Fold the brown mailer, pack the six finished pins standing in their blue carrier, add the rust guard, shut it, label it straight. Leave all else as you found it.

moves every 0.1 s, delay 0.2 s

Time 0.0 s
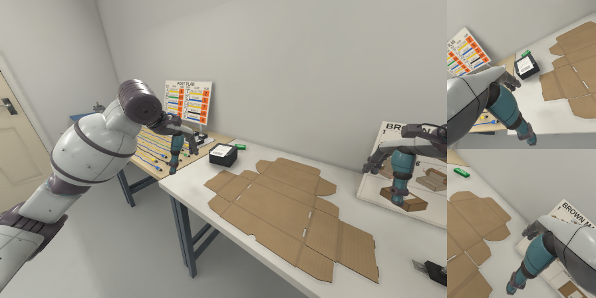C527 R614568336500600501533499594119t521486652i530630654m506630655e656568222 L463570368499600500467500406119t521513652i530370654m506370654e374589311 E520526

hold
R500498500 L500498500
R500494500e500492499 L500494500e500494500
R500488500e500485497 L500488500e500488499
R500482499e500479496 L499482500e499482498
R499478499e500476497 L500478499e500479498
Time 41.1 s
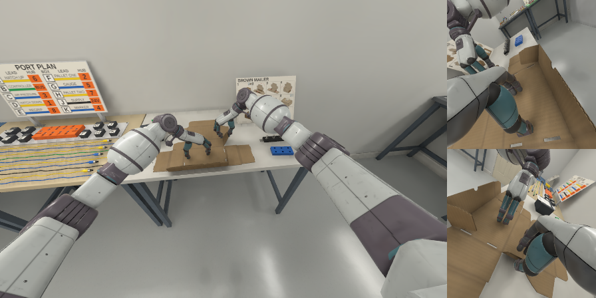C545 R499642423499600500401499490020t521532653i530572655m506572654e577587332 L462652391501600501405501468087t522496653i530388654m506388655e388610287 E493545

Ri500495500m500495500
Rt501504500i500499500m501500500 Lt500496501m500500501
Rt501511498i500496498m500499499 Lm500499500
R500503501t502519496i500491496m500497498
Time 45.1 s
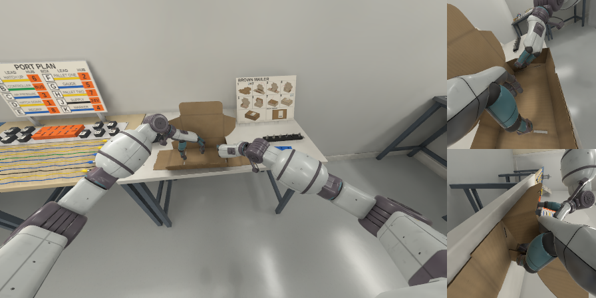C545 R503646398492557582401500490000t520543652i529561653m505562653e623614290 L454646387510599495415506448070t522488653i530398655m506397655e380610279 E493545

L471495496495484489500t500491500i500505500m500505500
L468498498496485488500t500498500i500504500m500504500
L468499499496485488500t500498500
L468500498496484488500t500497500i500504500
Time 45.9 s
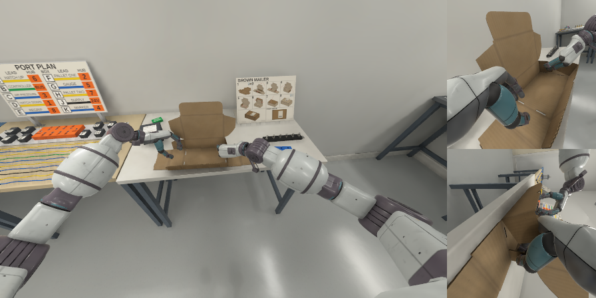C545 R503646398491557582401500490000t520543652i529560654m505562653e622614290 L431640385543590495450519415036t522469652i530415654m506411654e367613259 E493545

L473502504498485488500
L476503510500486488500
L481506519503488486500
L485507527507490485500
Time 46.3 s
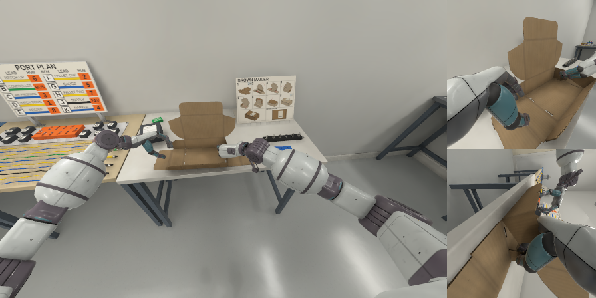C545 R503646398491557582401500490000t520543652i529560654m506562654e623614290 L420640386558581503473523407047t521476653i530409655m506408654e365616251 E493545

L489510532509491485500
L494509533509491486500
L509511527507493489500e528519510
L524512518504495493500e524516507
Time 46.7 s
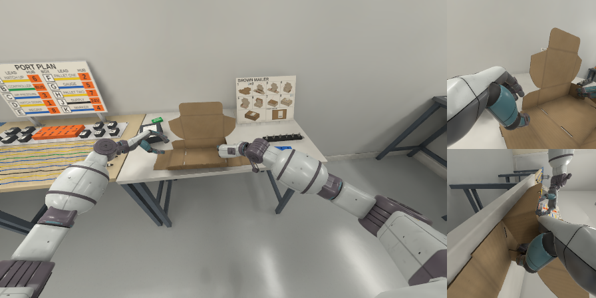C545 R503647398491557582401500490000t520543652i529560654m506562654e622614290 L415641399573566520492537408047t521476653i530409655m506408654e376625253 E493545

L537511510502497497500e520514503
L544511504
L546508501
L544506500
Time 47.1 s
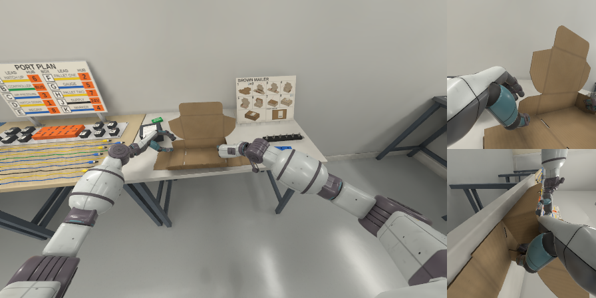C545 R503647398492557582401500490000t520543652i529561654m506562654e622614290 L428645404576560526498541409047t521476653i530409655m506408654e384631255 E493545

L537504497
L529504493
L518505490
L509507490
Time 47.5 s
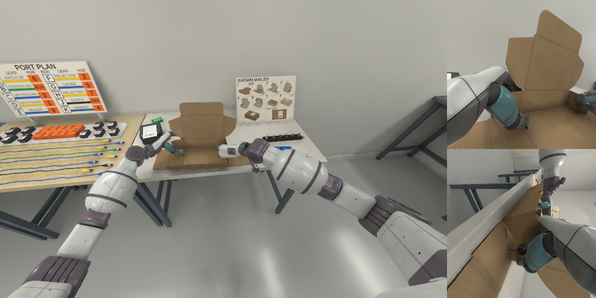C545 R503647398492557582401500490000t521543652i529561654m506562653e622614290 L444647403575560526498541409047t521476653i530409655m506408654e388634254 E493545

L501509494
Rt508520493 L497512498t500500501
L496514500t499501501
L496513500
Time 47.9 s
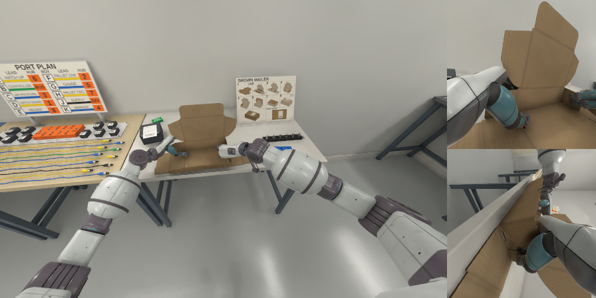C545 R503647398492557582401500490000t521543652i529561654m506562654e622614290 L445650400576560526499541409045t524474653i530409655m506408654e389636251 E493545

L497512500t494504500
Lt491506500
Lt488509501
Lt486510501
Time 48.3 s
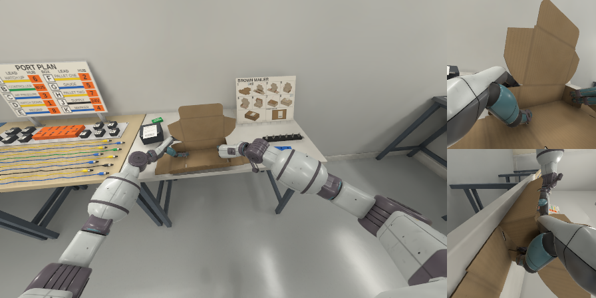C545 R503647399492557582401500490000t521543652i529561654m506562654e622614290 L444652400576560526499541409041t530469653i530409655m506408654e389636251 E493545

Lt488505501i500502500m500502500
L500508501t491504501i500501500m500501500
L500509500t492496499i500506499m500503499
L500509500t493487497i500511498m500506499
R500503501t506515496i500489495m500497499 L500508500t493482495i500515497m500508498
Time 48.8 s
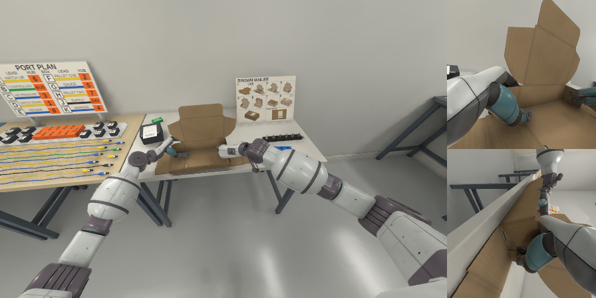C545 R503647399492557582401500490000t521543652i529561654m506562654e622614290 L444652399576560525499541409037t530467653i530411655m506410654e389636251 E493545

R501501500499499500500t502505499i500496499m500499500 Lt491510502i500499501m500501501
R501500499499498500500t500499500i500501500m500501500 Lt492519504i500496501
R501499498500498500500 Lt492525505i500494501m500497501
R499499497500498500500t500502500i500499500m500499500 Lt491525504
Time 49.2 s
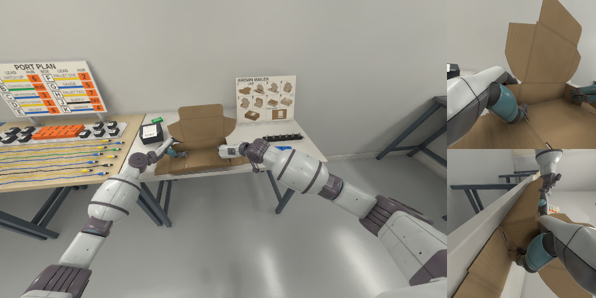C545 R503647398490557582401500489000t521541653i529561654m506563654e623613290 L444653399576560526499541409022t526457650i530414655m506414654e390637250 E493545

R492498497500497500500t501502500i500499500m500499500 Lt490526503i500499500
R485498498499497500500t501500500i500502500m500502500 Lt489527503i500501500
R480499499499497500500t501496499i500508500m500507500 Lt487528502
R478498501500497500500t500500499m500504500 Lt486529501
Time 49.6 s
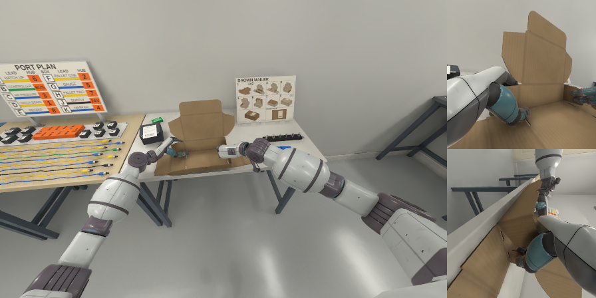C545 R500646397488557581401500485002t521540653i529562654m506563654e623611292 L443652399576559526499541409030t527463652i529412655m506413654e389636250 E493545

R477498504500496500500t500498499i500506500m500505500 Lt485529501i501500500
R476498508500496500500t500498500i500505500m500505500 Lt484530500
R476498512500496500500t500494500i501509500m500510500 Lt483531500
R479499512499497500500i501507501m500507501 Lt482531500
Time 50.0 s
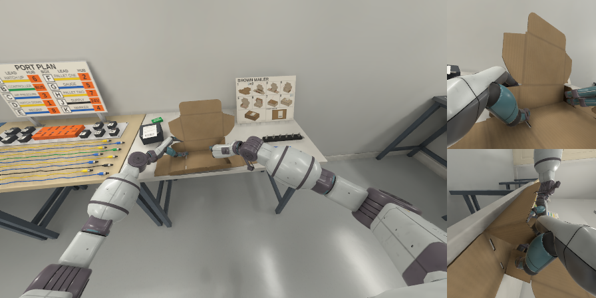C545 R491645398484557580402500480014t521536652i529570654m506570654e617611297 L443652399576559526500541409033t526466652i530413655m506413654e389636251 E493545

R490493500497504502500t500493501i501507501m500508501 Lt481531500
R500486487494512503500t500494500i500505500 Lt480532499
R506481482491516504500t500491500i500507500m500507500 Lt478532499
R505476488489516505500t500491500i500507500m500507500 Lt477532498
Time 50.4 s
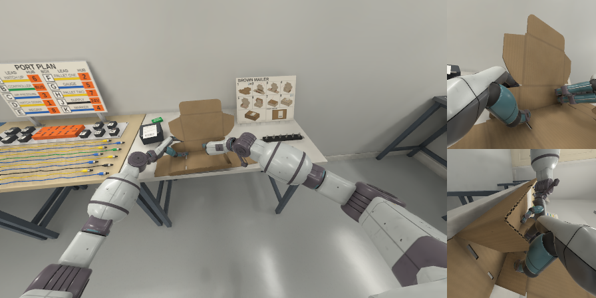C545 R486643397486560578401497485032t522528653i530579655m506580655e612614298 L443651399577559526500541409035t526468653i530413655m506413654e389636250 E493545

R504476493487515506500t500496500 Lt485522500
R503478496487514506500t500501501 Lt493503500i500503499m500501500
R505480497487514505500t500503500i500501500 Lt496494499i500506498m500503499
R510482499487514506500t500503500 Lt496489498i499510498m500505499
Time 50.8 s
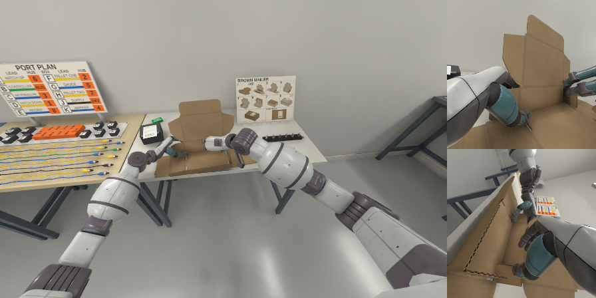C545 R488633393496572569401488507045t522521653i530586655m506587655e609620296 L443651399577559526500541409035t527469653i530413654m506413654e389636251 E493545

R519485501487512509500t500503500 Li500506499
R528490504487509512500t500503500 Lt493499500i500505500m500503500
R536495506488507513500t500503500 Lt494504501i500502500
R540498507488507514500t500503500 Lt494506502i500501501
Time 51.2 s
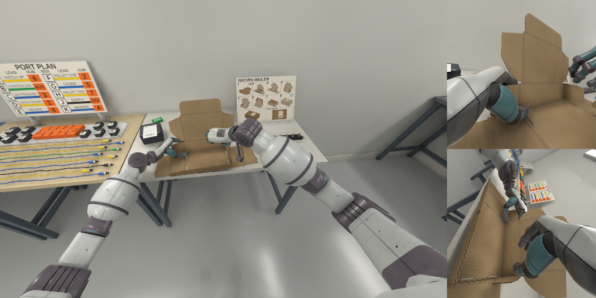C545 R496627391497584555406480526041t522525653i530587655m506587655e610620294 L444653399576560525499541409018t528457650i530421653m506418653e390636250 E493545

R541500508488508514500t500503500 Lt494507502
R540500509488508514500 Lt494508502
R540500509488507514500 Lm500501501
R540502508488507514500 Lt494508502
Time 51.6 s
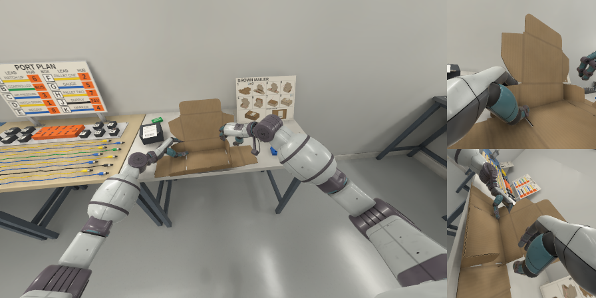C545 R511626394485590541414467540038t522528653i530587655m506587655e620618288 L444653399576560526499541409018t528458651i530421654m506419654e390637250 E493545

R540504508488507514500 Lt494509502i500499500
R539509508489506514500
R539517508496499514500e512504479 Lm500499500
R541526509503493513500e506511476
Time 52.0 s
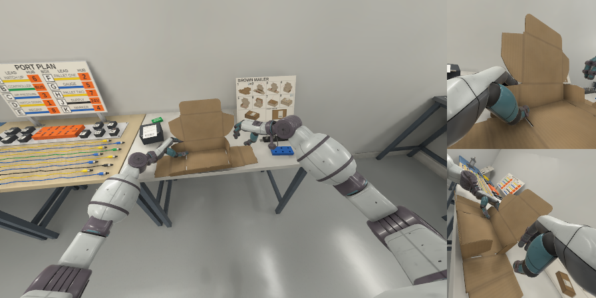C545 R527627396469591527426459554038t522528653i530587655m506587655e628616281 L444653399576560526499541409018t528458651i530420654m506419654e390637250 E493545

R542533509508489513500e494520478
R538533509508489512500e483525485
R523524506506493508500e485519492
R508510503e493507498 Lt494510502
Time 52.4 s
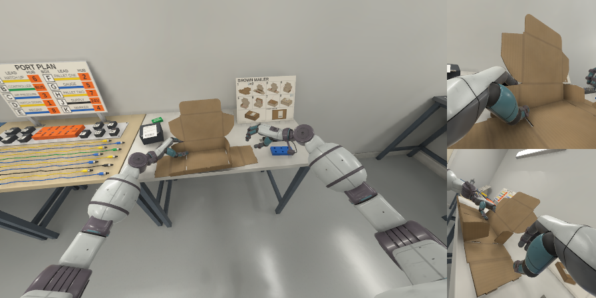C545 R543638400449581528429442541038t522528653i530587655m506587655e627622272 L443653399576559526499541409018t528458651i529420654m506418655e389637250 E493545

Re499500501
hold
hold
hold
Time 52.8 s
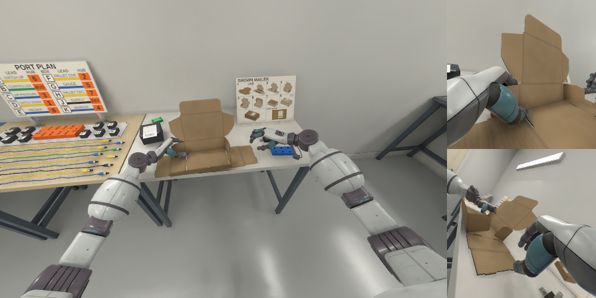C545 R545640401446579529430439538038t522529653i530587655m506587655e626624271 L444653399576559526499541409018t528458651i529420654m506418655e390637250 E493545

hold
R500501500
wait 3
R483486495498500494500
R465471489496500489500
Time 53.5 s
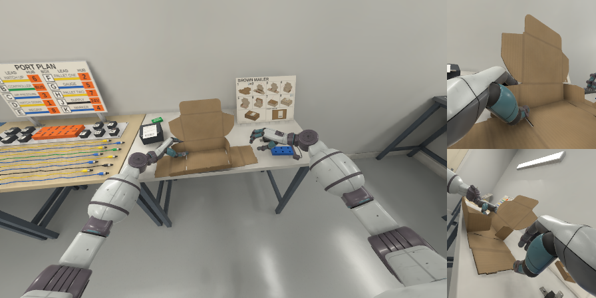C545 R545640400447579529430439538038t522529653i530587655m506587655e626624271 L444653399576559526499541409018t528458651i529420654m506418655e390637250 E493545

R454460487497501486500
R453465486497500486500t499499500i500502500m500502500
R452470486497498486500t499497500i500503500m500503500
R450477487498495487500
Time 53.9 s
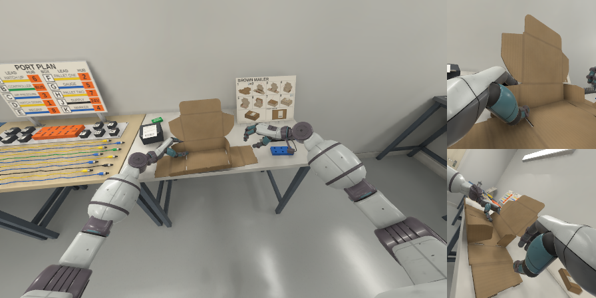C545 R532630396460588526422452541038t522528653i530587655m506587655e630614280 L444653399576559526499541409019t528458651i529420654m506418655e390637250 E493545

R446488489499491487500
R443497490500487488500
R442502491501485488500
R444505492501485488500
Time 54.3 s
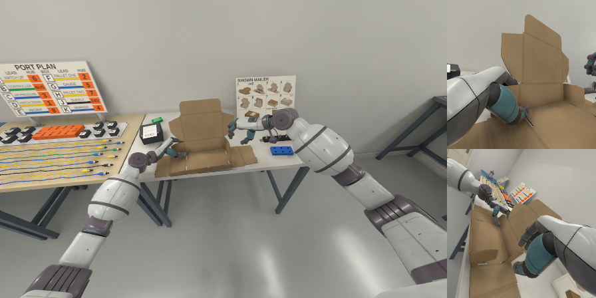C545 R511622391475595522411469534044t521526653i530590655m506590655e620610295 L444653399576559526499541409019t528458651i529420654m506418654e390637250 E493545

R448512495502485489500
R452521498503484490500
R459532503505483492500
R465539508506483494500
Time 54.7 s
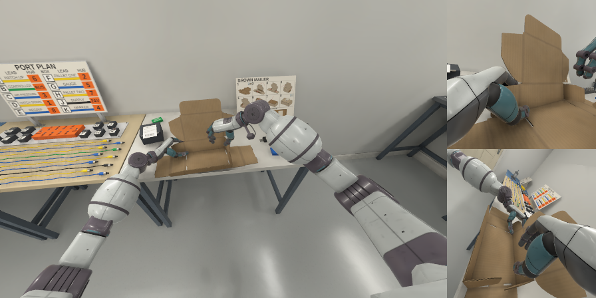C545 R490626387487597520402484513044t521526653i530590655m506590655e603609309 L444653399576559526499541409019t528458651i529420654m506418654e390637250 E493545

R471543510506485495500
R476541511505487496500
R485534513504492498500
R493526513
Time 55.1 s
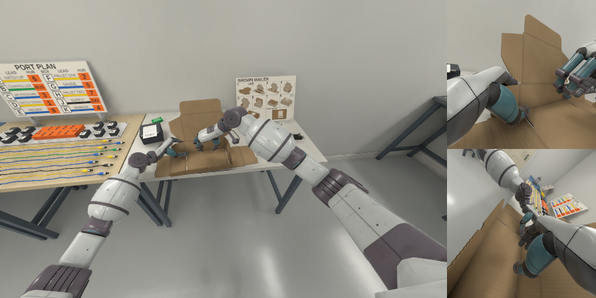C545 R476642390491596525401493489044t521526653i530590655m506590655e589612313 L444653399576560526499541409019t528458651i529420654m506418654e390637250 E493545

R498515510
R499506507500501500500
R499502507
R499502507 L501504500
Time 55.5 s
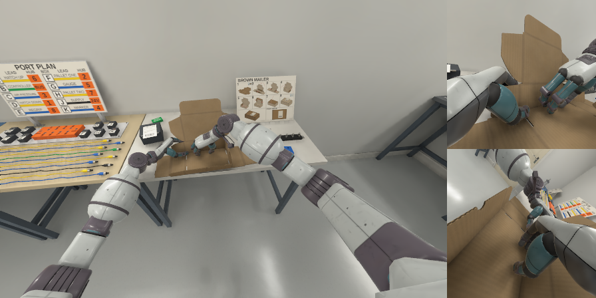C545 R472650395490596527401494484044t521526653i530590655m506590655e585613314 L444653399576560526499541409019t528458651i529420654m506418654e390637250 E493545

R500502506 L502502499500499501500t493511503i500497501m500498500
R500502506 L502499498500497501500t493515503i500492501m500493500e493498494
R499502506 L503497497500496502500t494517502i500489500m500491500
R499503506 L503496497501496502500t494518502i501490500m500493500
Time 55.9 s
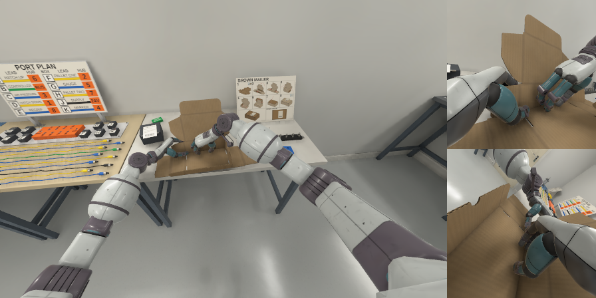C545 R472650397491596527401495485043t521526653i530590655m506590655e584612315 L444653399576559527500541409020t527458651i529419655m506417654e389637249 E493545

R499506504t501501500m499501500 L503495497501496501500t494518502i501493500m500496500
R500509502 L503495497500496501500t493517502i501495500
R500510502m499503501 L504494497500497502500t493516501
L504495497501497502500t494513501
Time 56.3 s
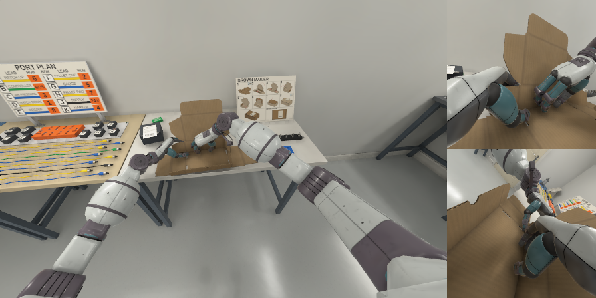C545 R472650399491596527401495485044t520525653i530590655m507588654e583612316 L444651398574559531505541409039t525468652i529409655m506409655e387636247 E493545

Rm498504501 L504499498t495510500i501500500
Rt503503501 L504504498
Rm498505502 L502509499t500496500i501502500m500501500
L501512500t502488499i500507499m500504499
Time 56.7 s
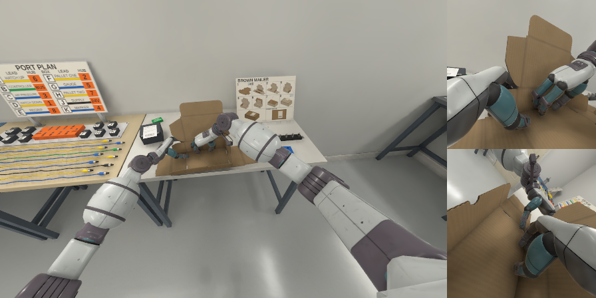C545 R472651399491596527401495485044t520525653i529590655m506588654e582612316 L445649397573559534509541409052t520480654i530405655m506408655e385636245 E493545

R500509503t505503500m498505502 L500515500t502481497i500512498m500506498
Ri501501500m498506502 L500516502t500483496i499513498m500505498
L499515502t498493499i500510499m500504500
Rt506503500 L499513501t497503501i500507500m500502501
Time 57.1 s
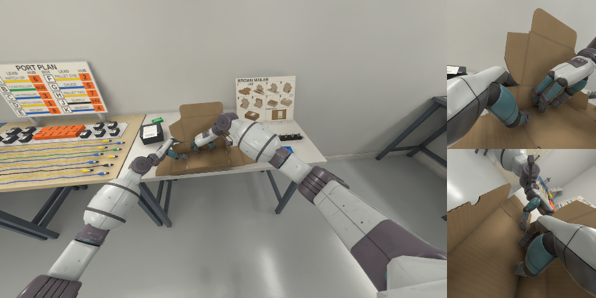C545 R472651399491596527401495484043t519526654i529590655m506588654e582612316 L445652397573560534509541409032t525463651i530409654m506413653e386637245 E493545

Rt507502500i501500500m498506502 L499512500t496508502i500504500m500500501
Lt495511503i500503500m500498501
Lt494513503i500502499
Rt508502500i500499500m499507502 Lt494514503
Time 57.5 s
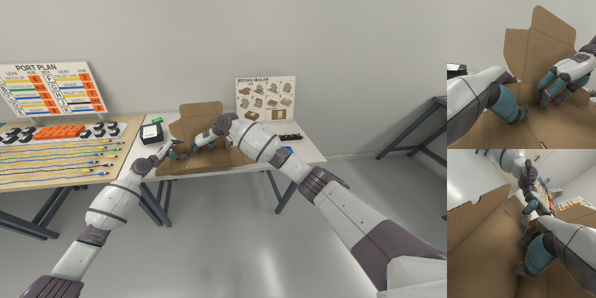C545 R472651399491596527401495484043t519526653i530591655m506589654e582612317 L444654397572560534508542409023t528456649i530410655m506415654e387637245 E493545

Lt493515503i500502500m500499500
Rt508502500 Lt493516504m500499500
Rt509502500 Li500501500
L501509499501500501500m500499500
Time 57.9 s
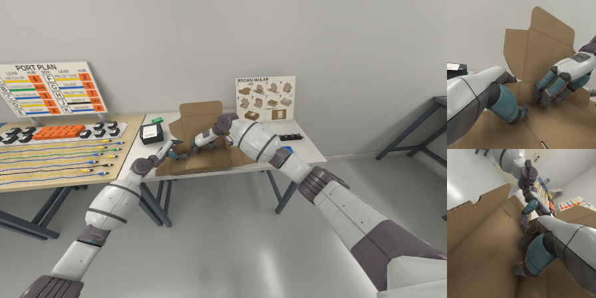C545 R472651399491596527401495484043t520526653i530591655m506589654e582612316 L444654397572560534508541409025t529456649i530409654m506413654e387637245 E493545

Rt509502500 L501510499503499501500t493516504
Rm498508503 L501510498505499501500
Rt510502500i500498500 L502510498506500501500
L502511498506500501500
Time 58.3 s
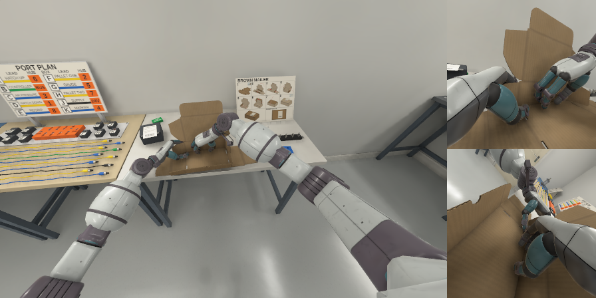C545 R472651399491596527401495484043t520526653i530590655m506589654e582612316 L444654397572559536509544411026t529456650i530407654m506412654e388639243 E493545

L502511498505500502500
Rm498509503 L503511499504500502500
Lt492518504
R499506502
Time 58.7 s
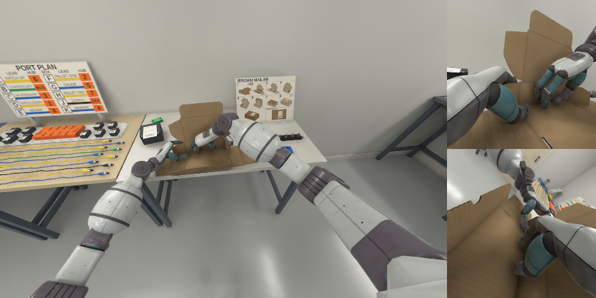C545 R472651399491596528401495484042t521527653i530589655m506589654e582612317 L444654396571558540508550414025t530455649i530407654m506412654e390641242 E493545

R500501500i500501500
R501496498m498509502
R502492496m498506501
R506483491496505503500t497499501m499501500
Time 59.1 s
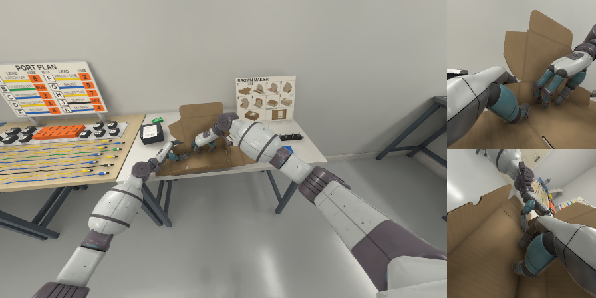C545 R472650398491596527401495484044t527527653i530589655m505594656e584612316 L444654396571557541508551414025t531455650i530407654m506412654e391641241 E493545

R511476486492510505500t493499500m501494498
R515472483490514506500t493499500m502493498 L503511499
R515472483490514506500m502494498
R510481488493510504500t498499500
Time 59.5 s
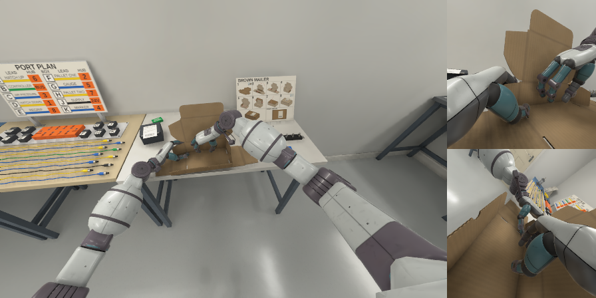C545 R475642393489597522401490494045t524527653i530590655m504594656e590612313 L444653396571557541508551414025t531455650i530407654m506412654e391641241 E493545

R504493496
hold
hold
hold
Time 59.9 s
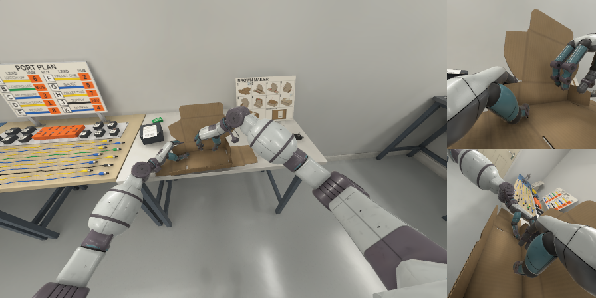C545 R479635388487598516401485507044t522526653i530590655m506590654e594612311 L444654396571557541508551414025t531455650i530408654m506412654e391641241 E493545

hold
R513489498497506503500t500503500i500497500m500498500e516497495
R527477495494513505500i500498500m500499500
R538472496493517507500t500510498i500494499m500497499
